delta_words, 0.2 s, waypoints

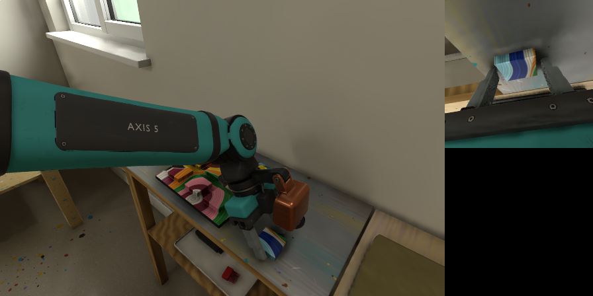R 96 430 307, 38 87 -32, 64 0 77, 66. Camera 448, 0 55 83, 100 0 0

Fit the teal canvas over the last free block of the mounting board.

R left 1 tipaway 0 close 23
